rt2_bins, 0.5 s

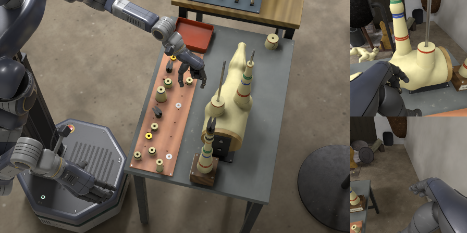R 351 -337 443, 25 43 -87, 87 -50 0, 96, tips 15 -12 123, 21 106 124, 4 106 125, -13 107 122, -28 104 102. L 515 182 200, 9 -49 -87, -98 -18 0, 39, tips 15 -9 124, 15 -84 126, 6 -44 73, -10 -41 63, -22 -39 58. Base. Camera 685 -826 1847, -11 46 -88, 97 25 1

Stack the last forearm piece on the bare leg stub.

0 128 128 128 128 128 128 0 128 128 128 128 128 128 128 128 128 128 128 128 128 128 128 68 151 91 128 128 60 151 128 128 128 128 128 128 128 128 129 128 128 129 129 128 129 128 128 128
